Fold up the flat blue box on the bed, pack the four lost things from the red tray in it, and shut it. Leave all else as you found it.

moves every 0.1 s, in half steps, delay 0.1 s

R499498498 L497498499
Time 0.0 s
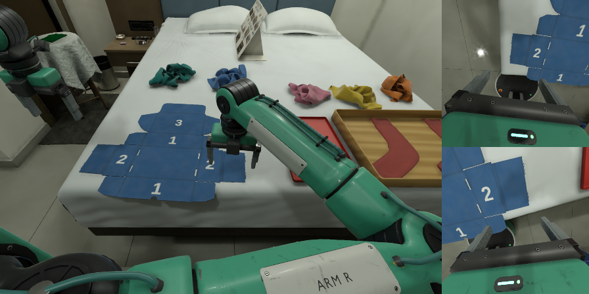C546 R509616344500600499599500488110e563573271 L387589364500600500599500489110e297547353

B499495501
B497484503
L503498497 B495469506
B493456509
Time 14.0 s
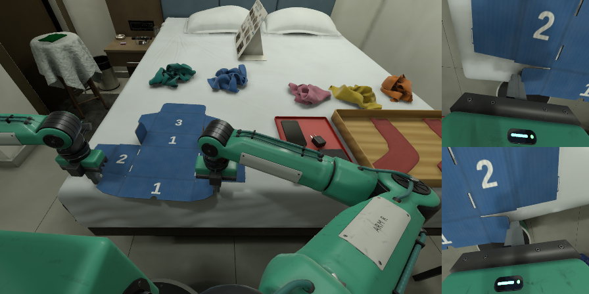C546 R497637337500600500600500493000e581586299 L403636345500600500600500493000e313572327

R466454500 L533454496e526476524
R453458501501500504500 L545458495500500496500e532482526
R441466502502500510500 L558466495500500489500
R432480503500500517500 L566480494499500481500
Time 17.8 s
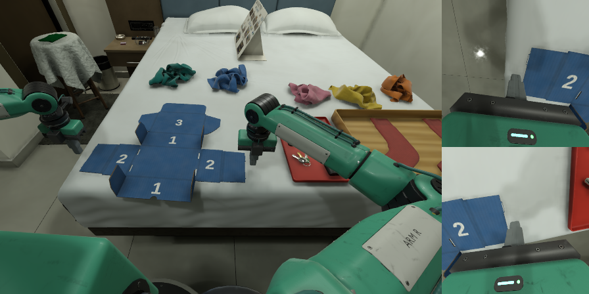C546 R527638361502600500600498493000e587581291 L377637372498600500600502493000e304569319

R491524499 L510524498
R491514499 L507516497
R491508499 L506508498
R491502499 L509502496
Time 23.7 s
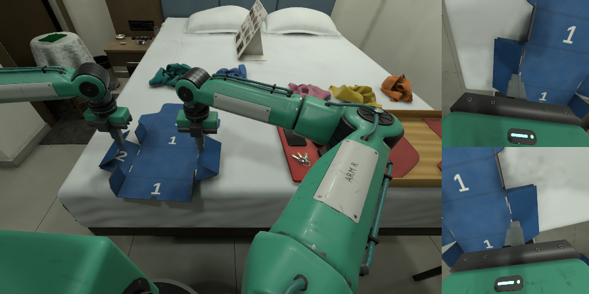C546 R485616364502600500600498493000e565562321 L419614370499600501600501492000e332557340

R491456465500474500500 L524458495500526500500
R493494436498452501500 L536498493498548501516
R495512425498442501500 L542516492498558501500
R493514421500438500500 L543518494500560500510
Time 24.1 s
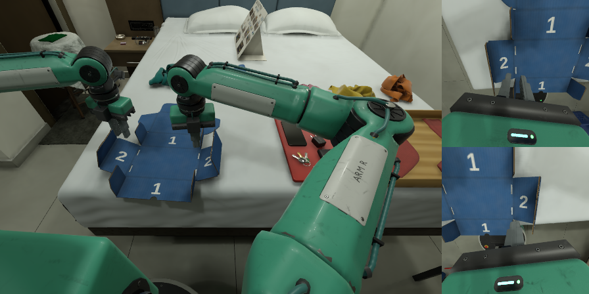C546 R483611353501600500597499523000e568561318 L426611369499600500593501462020e338556343

R491514422500440500500e515504488 L540518493502560499500e538508515
R491512422500440500500 L541516490500560500510e540506515
R489512423498440501500 L540518493500560500500e537512513
R491512422497440499500 L538522494499560498510e532518511
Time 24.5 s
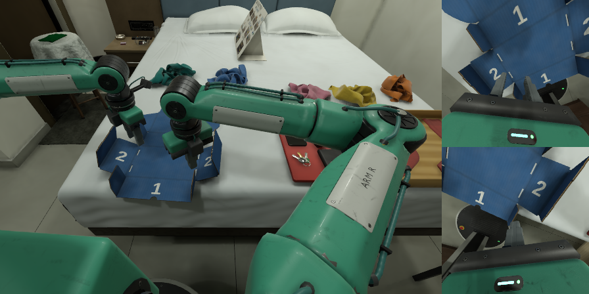C546 R481614335501600501576499565000e571563316 L435615367499600500566501425040e346558346

R492514424499440498500 L532530494499560498500e527516509
R492518428500440500500 L525538492502560499510
R492532452498442501500 L521544494502560499500
R494548474497442499500 L520546497499558498506
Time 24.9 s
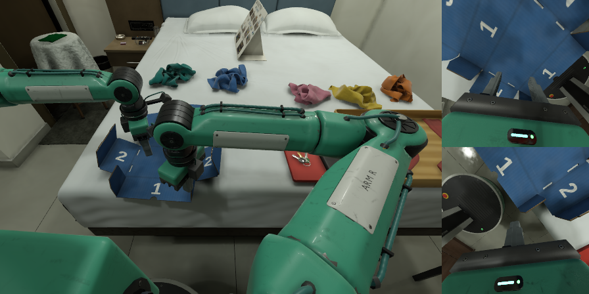C546 R480619321500600501539499592000e571566315 L442623366500600501525501403060e352563348

R497552497500452500500 L516538498499548498500
R499546509500464500500 L511530496500536500500
R499534509500476500500 L507518495500524500500
R498522505500486500500 L505510496500516500500
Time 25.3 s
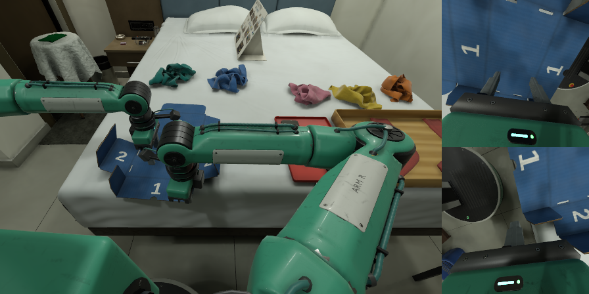C546 R479629322500600500510500599000e571571315 L445631366500600500496500400066e355567348

R498508501500492500500 L501504497
R498500501 L499500498502502499503
hold
hold
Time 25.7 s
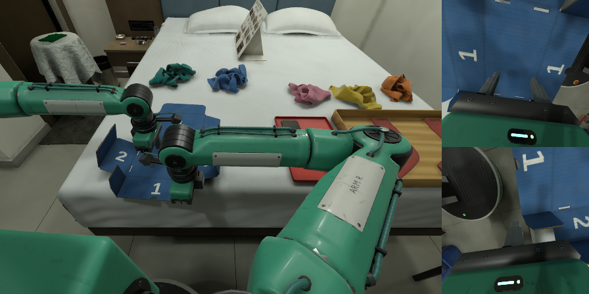C546 R479631322500600500507500600000e571572315 L445631366500600500492500400069e355567348

R499498498
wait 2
R501510502 L499526498
R501520504 L499552496500498500500
R501516502 L499546496e504522499
L499526498e502510499
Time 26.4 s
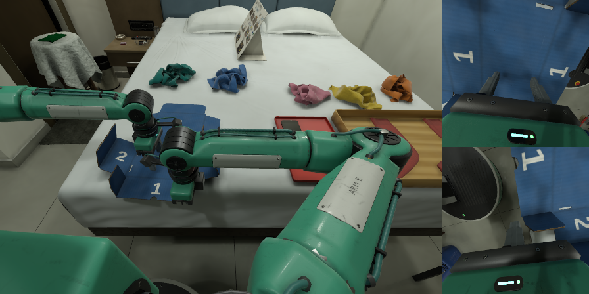C546 R480634323500600500507500600000e571574314 L445639366500600500493500400069e355571348

L499516498e502510499
R500498500 L499516496e502510499
R499498509 L499518496
R500496517
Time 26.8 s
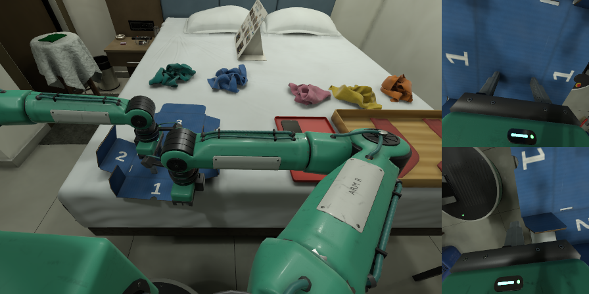C546 R480634323500600500507500600000e571573314 L445640366500600500493500400069e356572348

R500484522
R500472523
R501464530
R503460540500500500500
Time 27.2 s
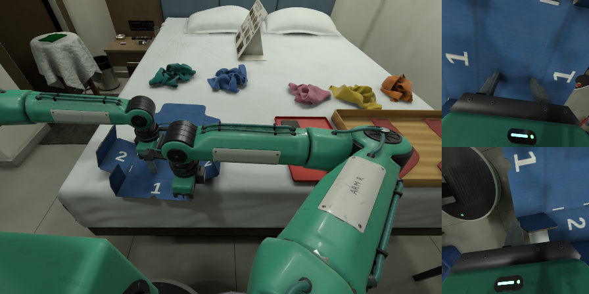C546 R480630328500600499507501600000e571571315 L445640366500600500493500400069e356572348

R505462556494500500500e493474509
R504468567485500501500e488480513
R505484575483500500500e483494517
R505500573483500500500e474498523 L499518496
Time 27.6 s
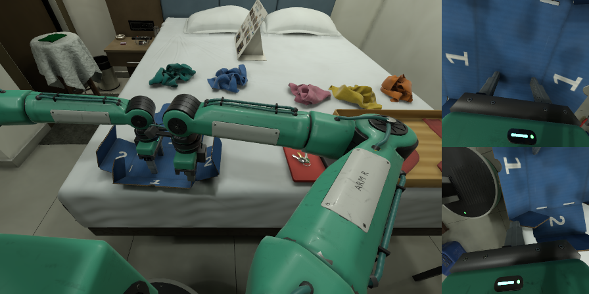C546 R481622339499600491507509599000e568566318 L445640366500600500493500400069e356572348

R503514563484500502500
R502522551485500501500
R503520529
R501510513
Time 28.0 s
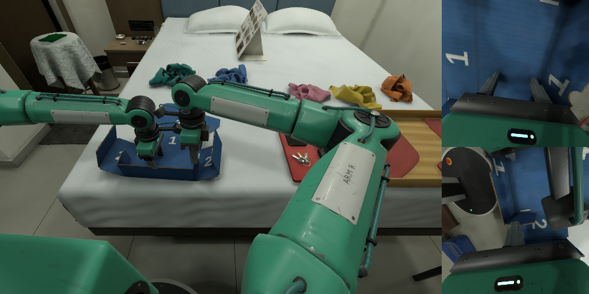C546 R481623353499598480506520598000e564567321 L445640366500600500493500400069e356572348

R502478521
R504448544504502500500
R504458578511502500500
R506486605513500499500
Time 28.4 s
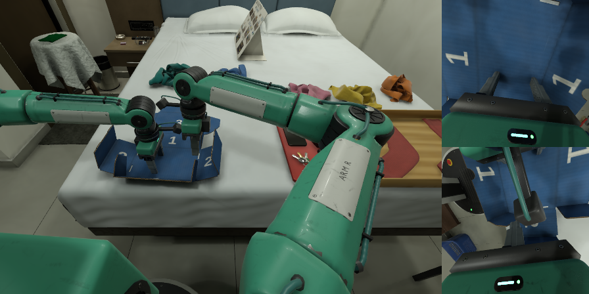C546 R482616360498598482507518598000e561564324 L445640366500600500493500400069e356572348

R508500615513500499500e460490529
R507502617515500499500
R506502616515500499500
R507506613515500499500
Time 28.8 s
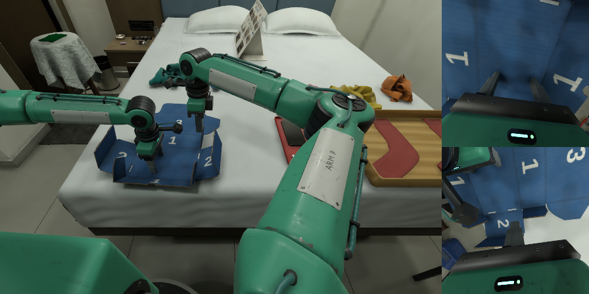C546 R484616386499600491507509599000e552563330 L445640366500600500493500400069e356572348

R508530598515500499500
R505556573510500498500e457522521
R503568540506500498500e474524510
R500562511
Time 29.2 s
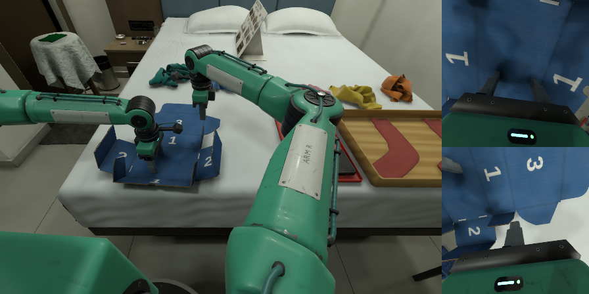C546 R485624405500600499507501600000e543566334 L445640366500600500493500400069e356572348

R499548498
R499528496
R498514488
R498502479
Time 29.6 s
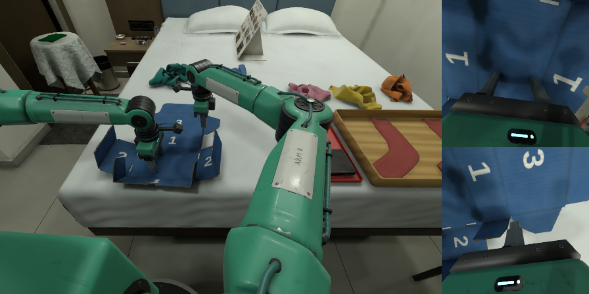C546 R485633405500600500507500600000e544570334 L445640366500600500493500400069e356572348

R500486477
R501472474
R499466464500500500500
R495462455503500501500
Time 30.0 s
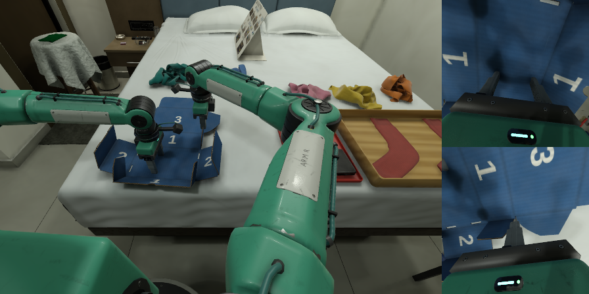C546 R485629400500600501507499600000e549568331 L445640366500600500493500400069e356572348

R495464442519500499500
R495470431539500496500
R495484425545500495500e566488455
R495498427544500496500e555498459
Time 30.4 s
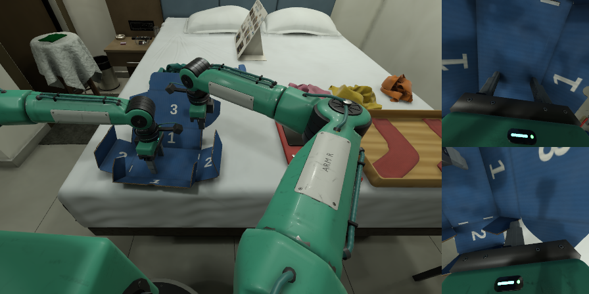C546 R484622388502597522507477597000e562564323 L445640366500600500493500400069e356571348

R494512436540500497500e541510467
R494518446533500498500e529520476 L497518499
R496516467519500499500e513516489
Re505508496
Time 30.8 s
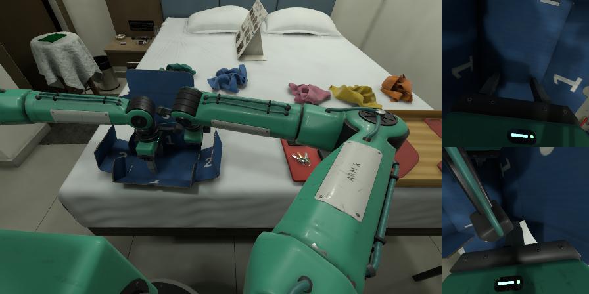C546 R483622375504587549506451587000e568566318 L445640366500600500493500400069e356572348

hold
hold
L497496499
L497468499
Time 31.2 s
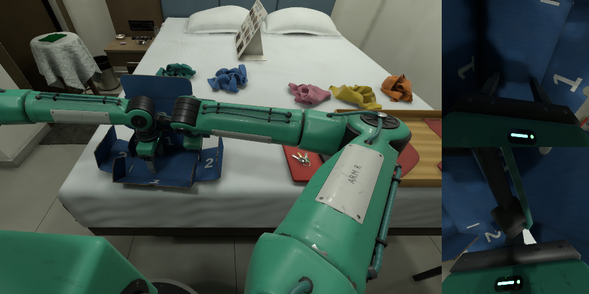C546 R483622375504586550506450586000e568566318 L445640366500600500493500400069e356571348

L499428498
L498400494
L485400489500502500500e482446498
Re498506501 L471412479e469450493
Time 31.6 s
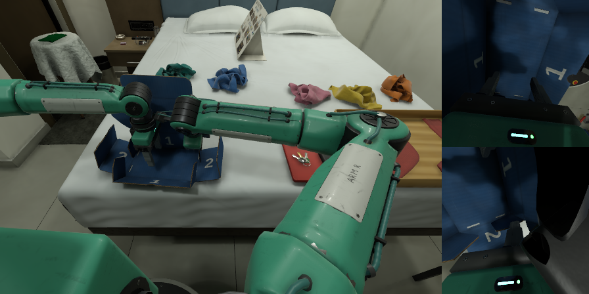C546 R483622375504587550506450586000e568566318 L444624365500600500493500400069e353561348

L445446463e442474484
L420480447e419494473
L409498441e412498466
L414504443
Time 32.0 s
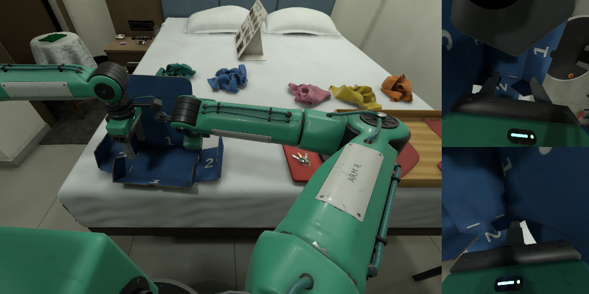C546 R483622375504587550506450586000e568566318 L431614356500600501492501400069e337557343

R499506498500498500500 L442522460
L471538479
L488538492
L497526499
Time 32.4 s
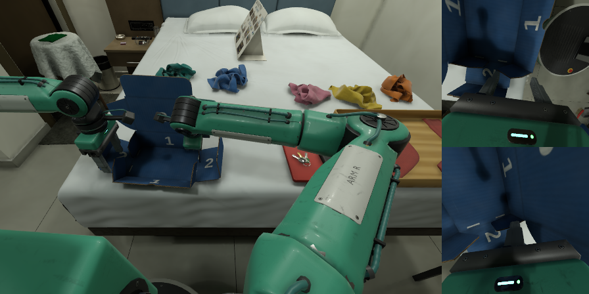C546 R483623375503586550506449586000e568567318 L420620349500600500492500400069e328561338

L501512513
L502500527
L505496535
L504494537
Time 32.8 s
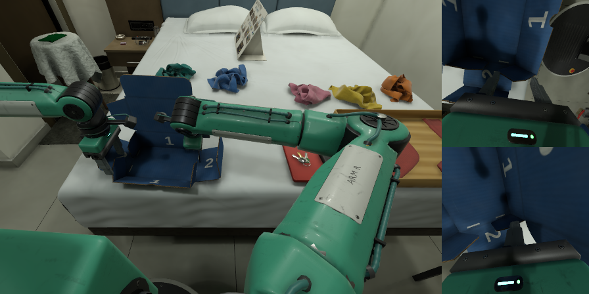C546 R483622375503586550506449586000e568567318 L420622353500600500492500400070e330562339

L504498544
L504506550
L504516548
R500502496498502501510 L501524542e513508506
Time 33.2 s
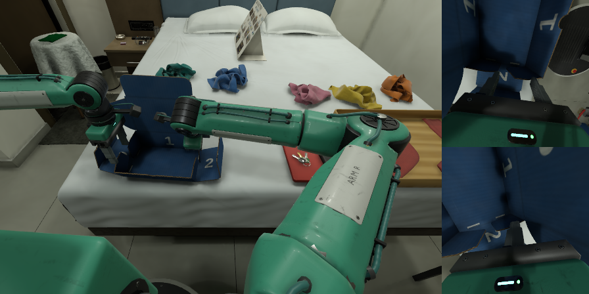C546 R483622375503586551506449586000e568567318 L421621363500600499492499400069e332562340

R502472478493512505509 L501522525e510504505
R505444457489524511522
R508446458485538517500 L499516496
R512464470481548522526
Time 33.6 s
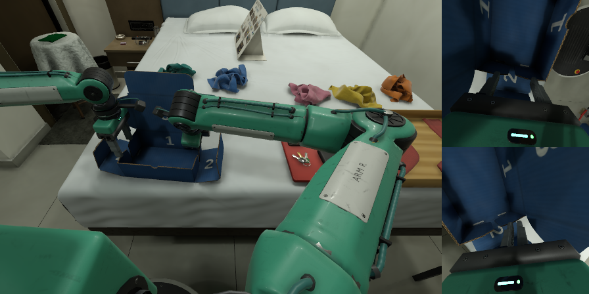C546 R484615369504589545520455587022e569563317 L421622368500600499492499400069e333561341

R512474476479552523500
R512476476479554523515
R510478477479554523500e512498491
R512480480479552523515e515496488
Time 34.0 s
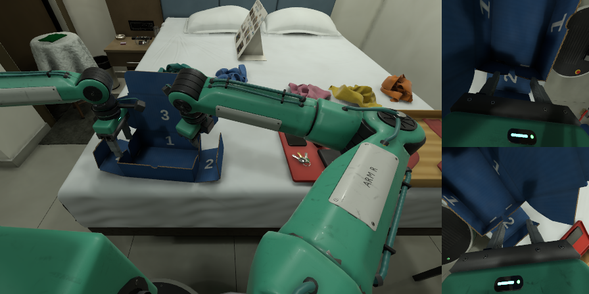C546 R487609364503596529560475576053e571563315 L421622368501600500492500400069e333561341

R512484487479552523500
R512490493480552525516
R511494496480552525500
R511492496481552522515
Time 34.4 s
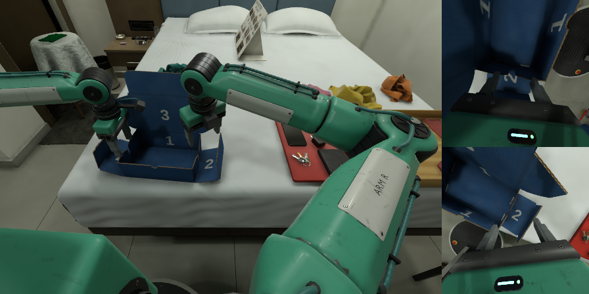C546 R489606361494599514588499547084e575565312 L421622368501600500492500400069e333562341

R511492496481552522500
R510494498481552522508
R508494499484542519500e513502484
R506494498487532516503
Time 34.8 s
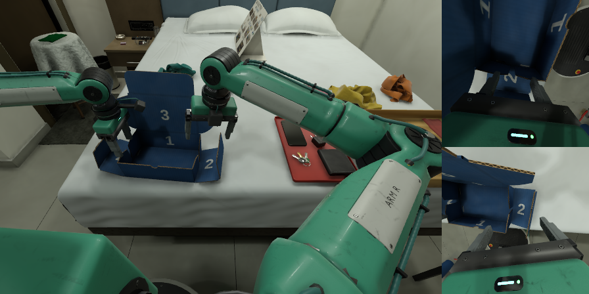C546 R492605361480598504598519508107e578566307 L421622368500600500492500400069e333562341

R504494499491522510500
R502498499496512506500
R500500500499506503500
hold
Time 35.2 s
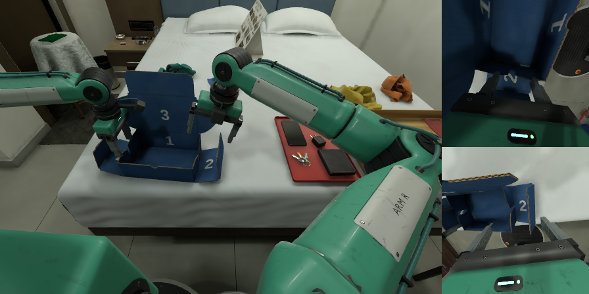C546 R493605361474597502596526493110e580567305 L421622368501600500492500400069e333562341

R497498499
R497498499
hold
hold
R499526498
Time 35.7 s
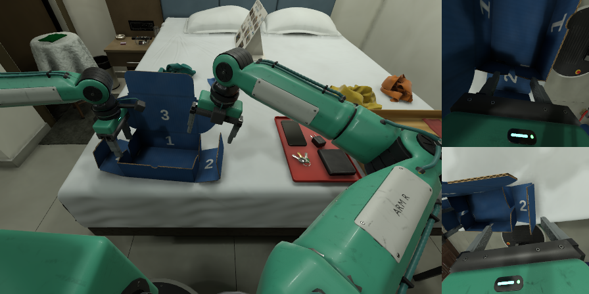C546 R493604361474597502596526492110e580567305 L421622368501600500492500400069e333562341

R497556497
R497586497
R497606497500502500500
R498598494
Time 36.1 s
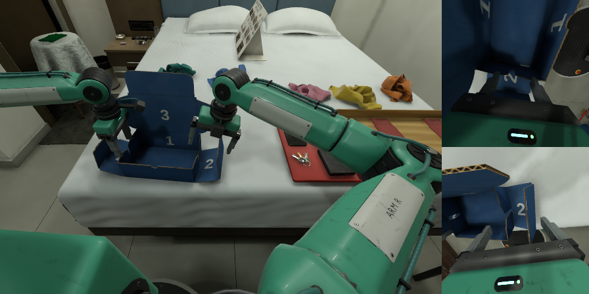C546 R492622360474597502596526492110e580575304 L421622368501600500492500400069e333562341

R498574494e498526494
R499546498
R497528499500502500500
R485510499
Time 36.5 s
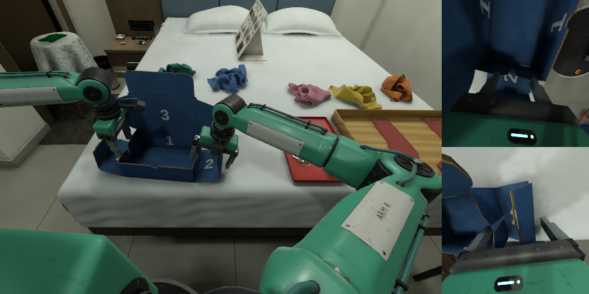C546 R492634359474597502596526491110e580579303 L421622368500600500492500400069e333562341

R473494502
R467472502501500504500
R467454502502500512500
R460444503503498525500
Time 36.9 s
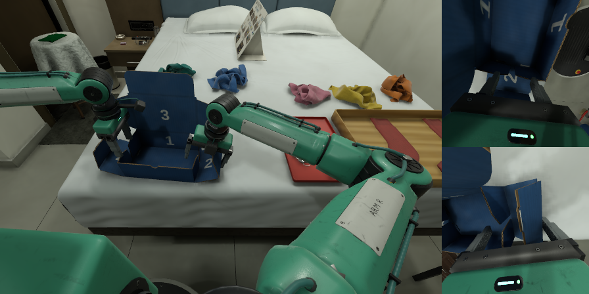C546 R486629360470595503595530491110e578579305 L421622368500600500492500400069e333562341

R454442503503498535500
R454448503504500544500
R460458501504500550475e521522466
R480476499505500552500
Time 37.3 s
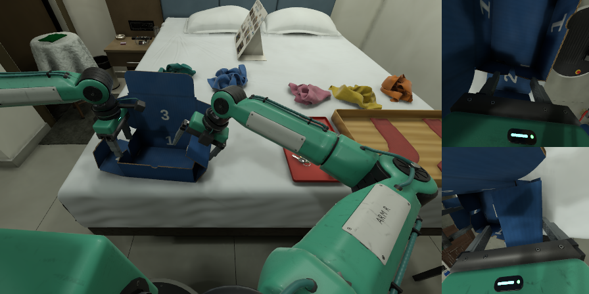C546 R476618361442581505581558492097e581582301 L421622368500600500492500400069e333562341

R500496500505500545461
R513512499503500531500
R515518499502500516486
R508514499500500506500
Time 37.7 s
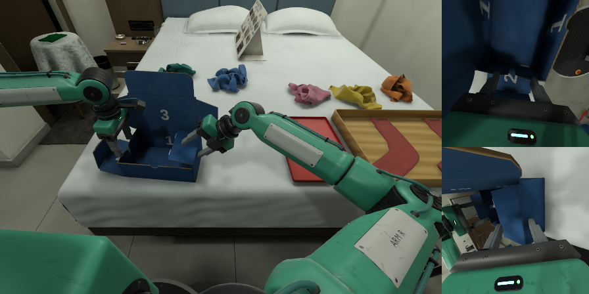C546 R478620361424565507565576494050e585588291 L422622368501600500492500400069e333562341

R500506500501500497500
R493510505504500473500
R490516513510502447495
R490522519518506435500
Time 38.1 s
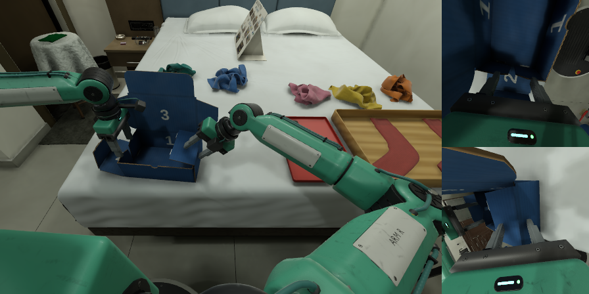C546 R478622362438578510578562496046e582585297 L422622368501600500492500400069e333562341

R495528521523510433488
R504534526526514434500
R505538530526514441490
R515540528527516447490e450492554
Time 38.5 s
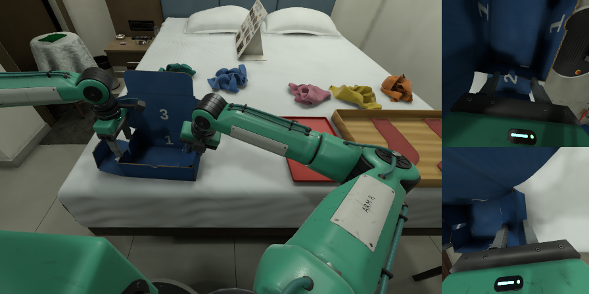C546 R479629367483594529598519496025e572580312 L422621368501600500493500400069e333562341

R520542524525516458493
R519540516514510475500
R512536508505504490489
R508522503
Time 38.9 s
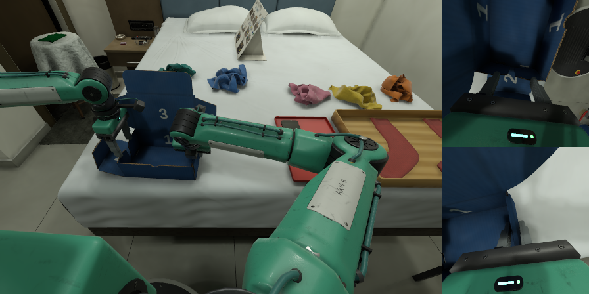C546 R481635370503591540600501492010e566580317 L421622368501600500493500400069e333562341

R505516502501502497496
hold
R505518502
R505526502500504500500
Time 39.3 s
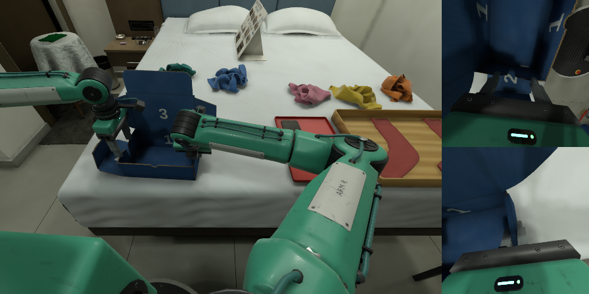C546 R481635370503591541600500492008e566580317 L421622368501600500492500400069e333562341

R505538502
R505548502
R505558502
R504564500497504499504
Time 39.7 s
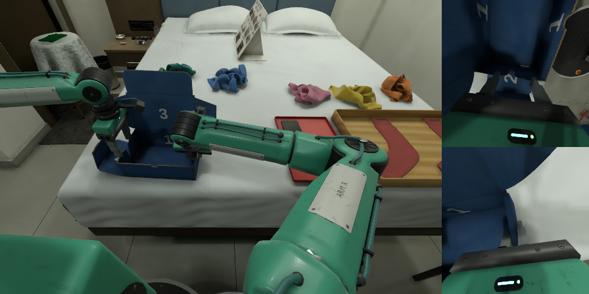C546 R481637370503590543600500493009e567581316 L421622367501600500492500400068e333562341

R506564500
R506556500
hold
hold
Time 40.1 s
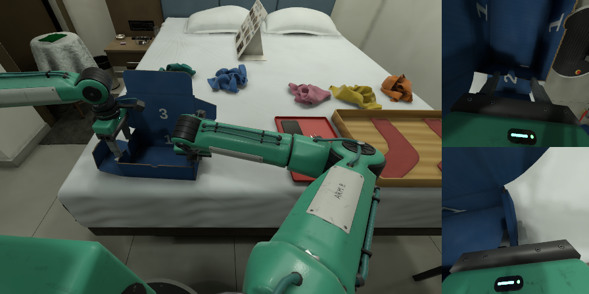C546 R481639370503591541600500493009e566583316 L421622367501600500492500400069e333562341

hold
hold
hold
hold
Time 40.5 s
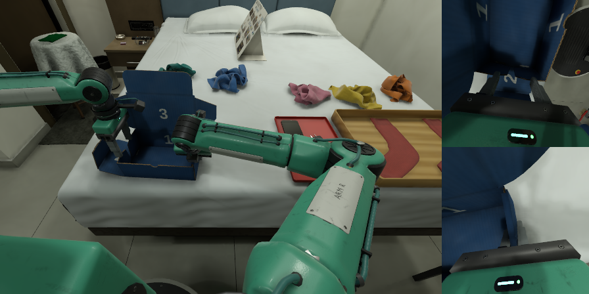C546 R481639370503591541600500493009e566583316 L421622367501600500492500400068e333562341

R502526499 L501490497
R497510497e497502503 L499464496500494500507
R497506497e497500503 L493448498499474496500
Re495500504 L487450499496454495510
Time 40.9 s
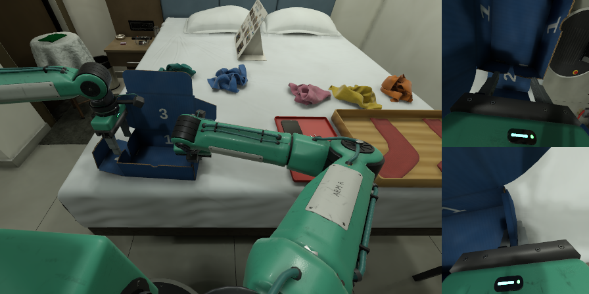C546 R481639370503591540600500492009e566582317 L421616368501600499501499400075e332559340

L483462500493444494500e476482488
L481470501491440493506
L484474502491440493500
L484478502491440493506
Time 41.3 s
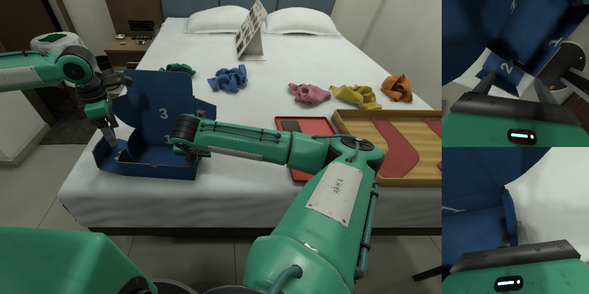C546 R481639370504592540600500491009e566581317 L417608368508600495544492411087e327557337

L485482501491440493500
L487488499493442492506e475500484
L488492496493442492500e474496482
L488492496491442493506
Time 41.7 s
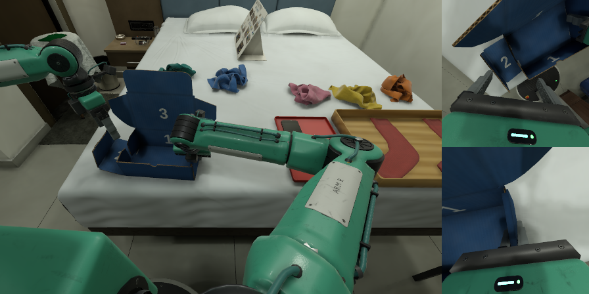C546 R481639370504592540600500491009e566582317 L414605368517598495578484440099e321556334

L487492499491442493500
L487496501493442492505
L489514498493444492500
L490538497493450494500
